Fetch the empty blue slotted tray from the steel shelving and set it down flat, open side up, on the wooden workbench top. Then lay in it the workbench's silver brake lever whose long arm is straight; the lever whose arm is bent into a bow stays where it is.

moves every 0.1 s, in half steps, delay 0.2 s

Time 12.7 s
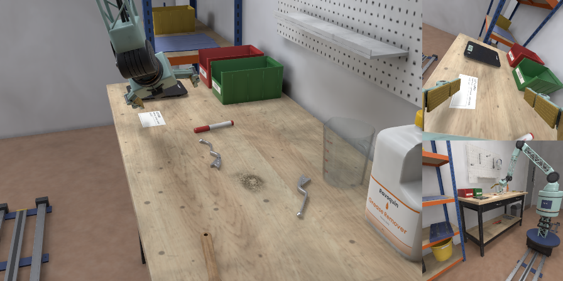C526 R464623598512557581593465510176e417464512

hold
B502500501
B508500505
B517500511
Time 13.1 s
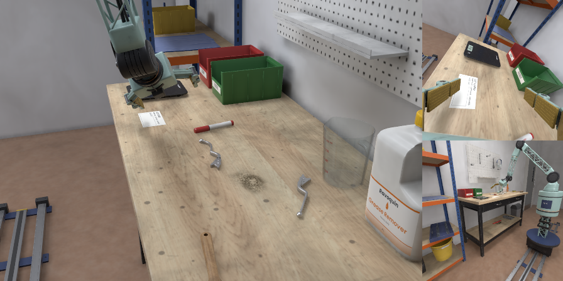C526 R463623599512557581593465510176e417464512

B527500516
B535500521
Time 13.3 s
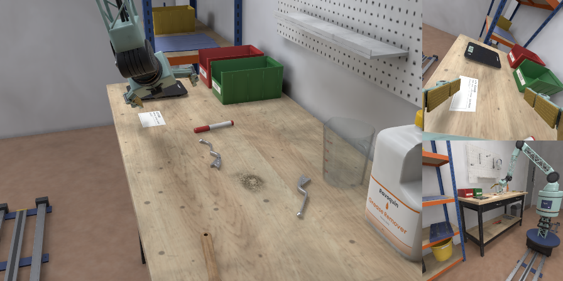C526 R461623604511557582593466511176e416464516

B542499525
B549497529
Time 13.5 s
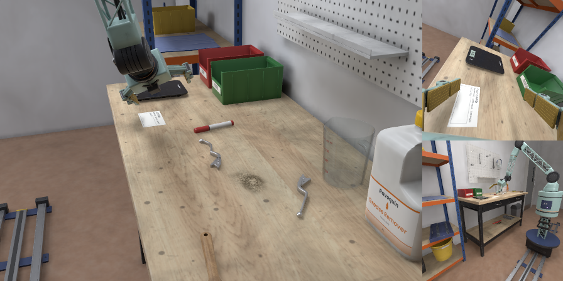C526 R452623618508557582593465515176e412464526

B555496533
B560496536
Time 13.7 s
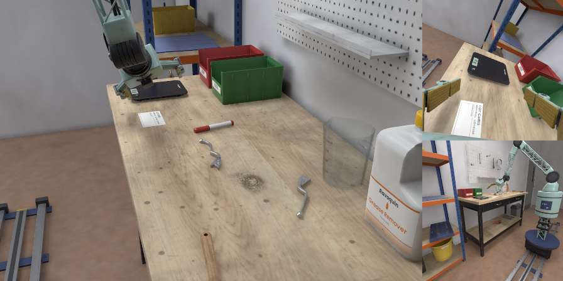C526 R442623635504557582592465519176e406464540

B563493539
B566490540
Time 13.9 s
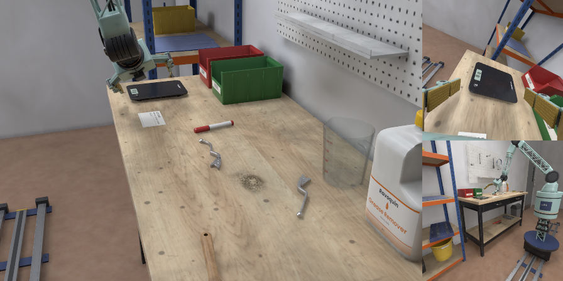C526 R429623655500557582591465524176e399464557

B568489541
B568487541
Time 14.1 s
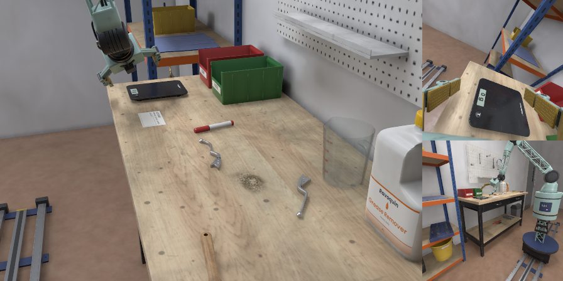C526 R419623670496557582590465528176e390464576

B567484541
B565483540
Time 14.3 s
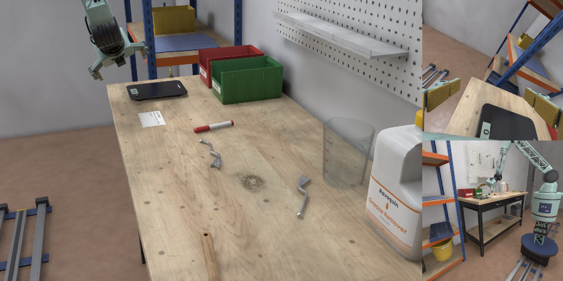C526 R403623692491557582588465534176e381464596

B561482538
B556481535
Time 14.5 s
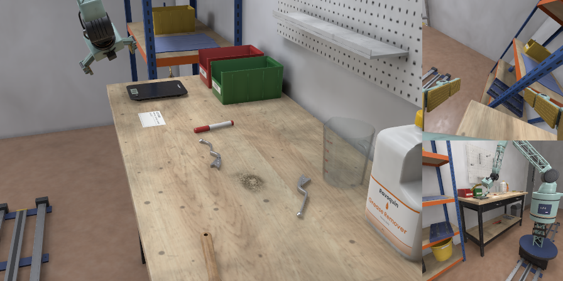C526 R384623716485557581585465540176e372464615

B550482532
B544483529
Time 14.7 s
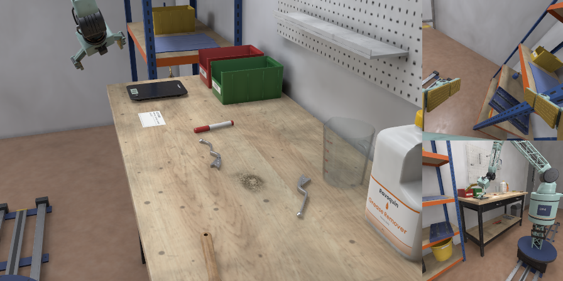C526 R372623733481557580583465544176e363463631

B537484525
B530487520
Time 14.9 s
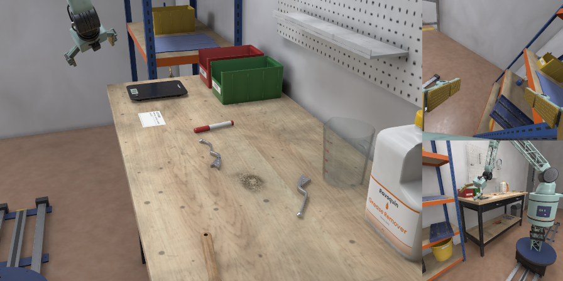C526 R363623742479557579581465547176e356464644

B523490515
B514493510
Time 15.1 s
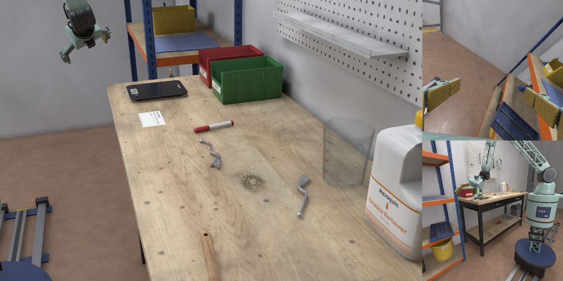C526 R353623753476557578579465550176e351464653

B506496505
hold
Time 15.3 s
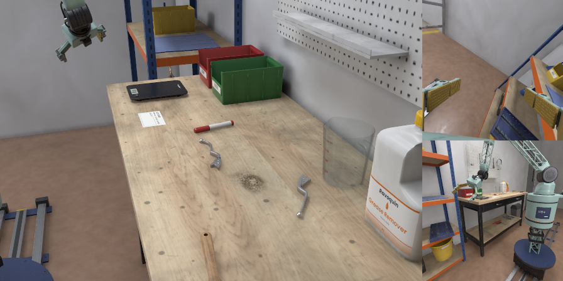C526 R350623757475557578579465551176e348463658

hold
hold
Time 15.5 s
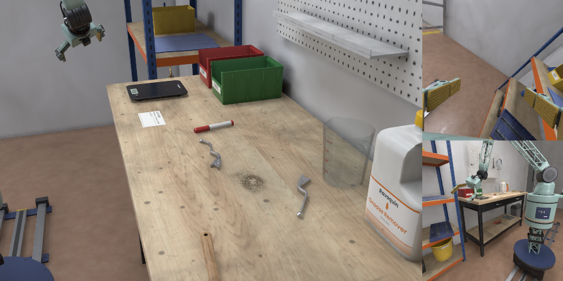C526 R351623757475557578579465551176e348464658

hold
R512502524495508503495
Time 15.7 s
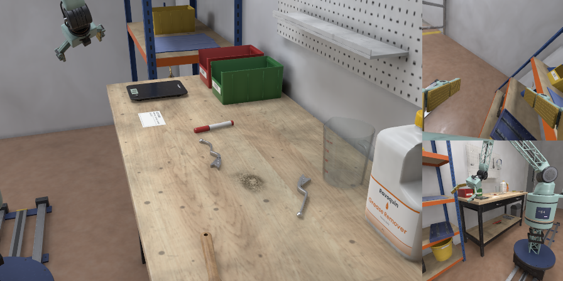C526 R351623757474557578579465551176e349464658

R523502550490516506485
R533504576487522509500
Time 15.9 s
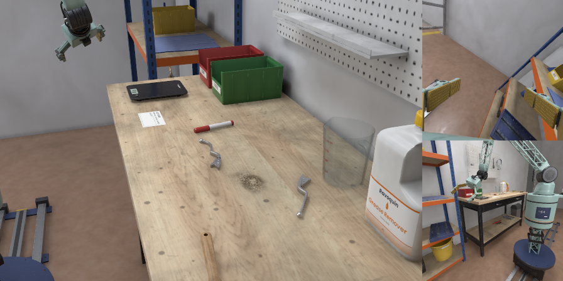C526 R352623758476558578580467550176e348464659

R539504590485530510483
R540508601485534510500
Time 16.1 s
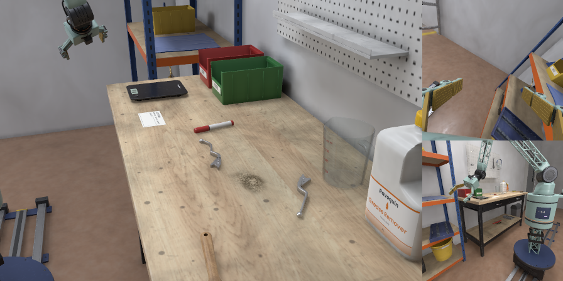C526 R355624766479560577585472545161e346465661

R535510604487536511486
R533516605487538511500
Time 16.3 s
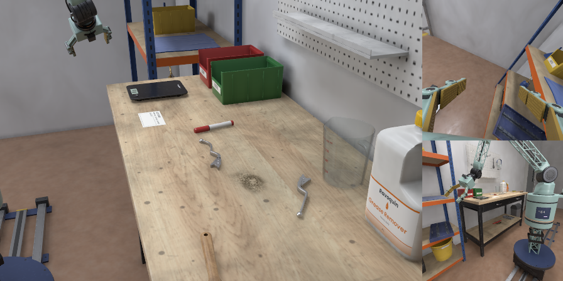C526 R360625779485565574592481535147e343467665

R526518605489538509483
R522524604489538509500
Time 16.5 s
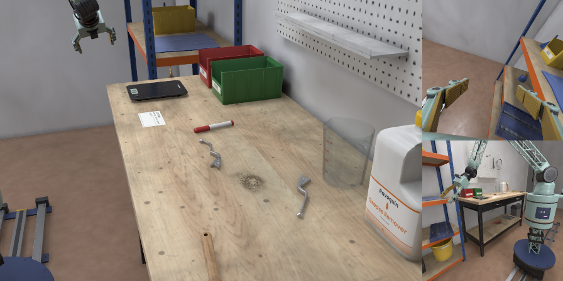C526 R363627787489568573595486527138e340470671

R519532601490538507480
R515542600490540506500
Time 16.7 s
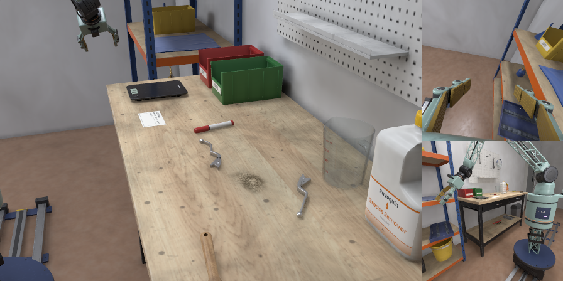C526 R366631801496572569599493512122e338474677

R513550599492540506477
R516558596495540505500
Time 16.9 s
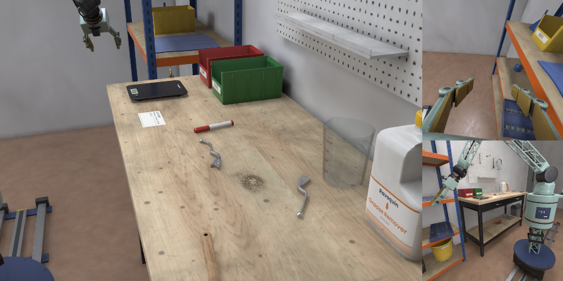C526 R367634808501574567600496502109e334480683

R522562591496540501474
R527570580496538499500
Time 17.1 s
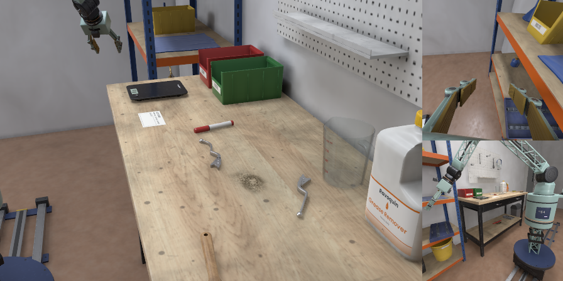C526 R369643819510577563599499485090e332488691

R535576574497540497474
R539572561497536497500
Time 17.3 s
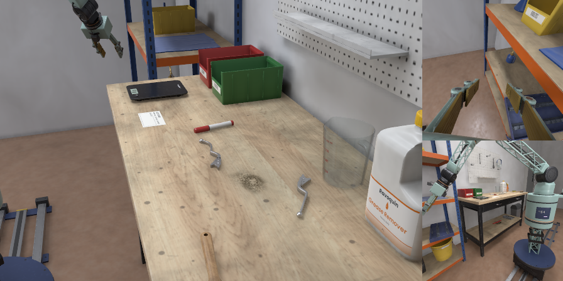C526 R371652825518579559596499472071e329497698

R539564546499532498500
R543562533499532496486
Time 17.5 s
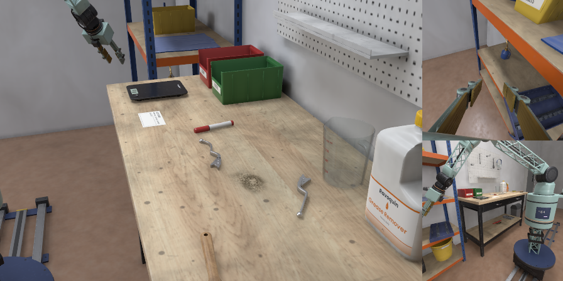C526 R373659829524580556593499463058e327507704

R549574518500536494500
R557584506502538492493
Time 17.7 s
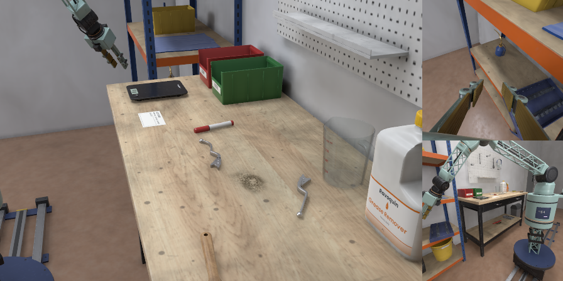C526 R378668832531580551587498450044e327515708

R565582489503540490500
R569578478505540491500
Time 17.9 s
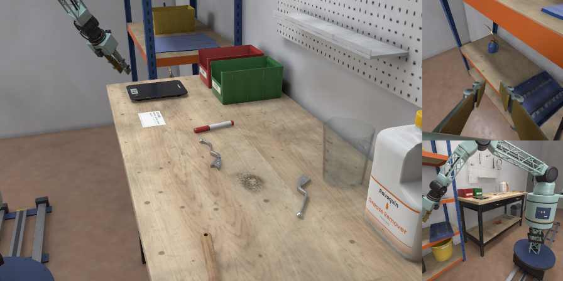C526 R383675832537580547581497441042e326524712

R570572466505540491500
R573570454505540491500
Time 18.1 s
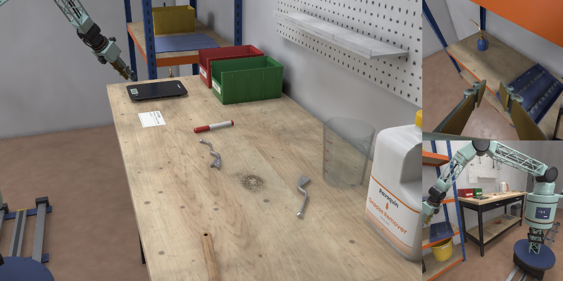C526 R392685829547579540569496428042e327533715

R574566444505540489500
R574562438505540489500
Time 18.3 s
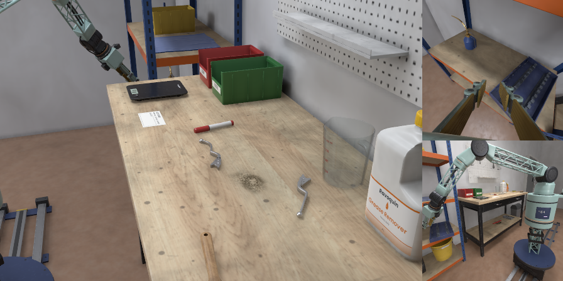C526 R398691825552578536561495421042e329541716

R572558431505540489500
R571552427505540489500
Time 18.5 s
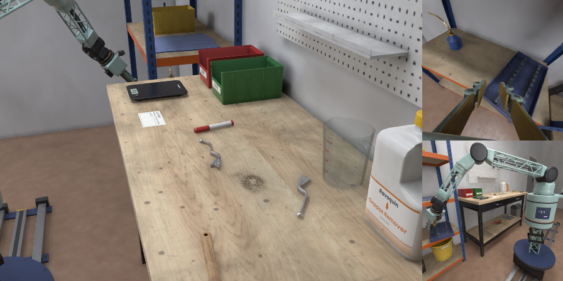C526 R407699816560575528546496411042e331547717

R570548420505540489500
R569546418505538489500
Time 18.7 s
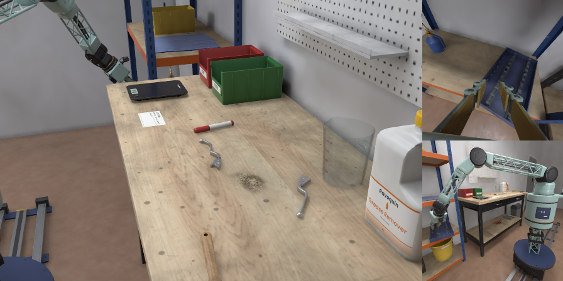C526 R413703811564573522536496407042e333553717

R564538422505536489500
R553530432505532489500
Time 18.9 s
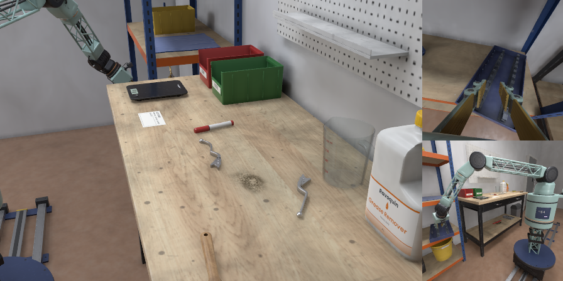C526 R420708802569571515523498403042e336558717

R538520448503524490500
R522514465502516494500
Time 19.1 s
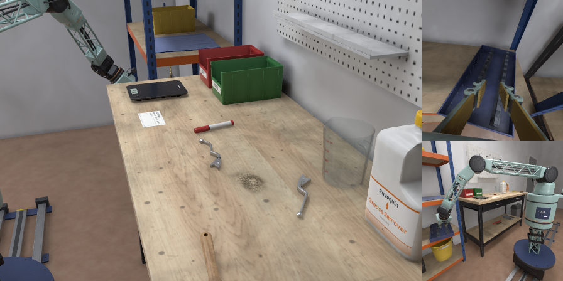C526 R427712793573568507510500400042e338562717

R511506482
R504500493499504498500
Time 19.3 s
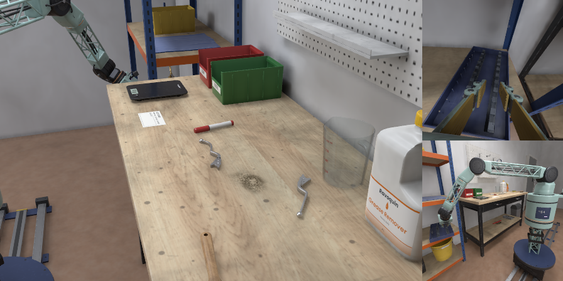C526 R429713791574568505506500400042e340565717

hold
hold
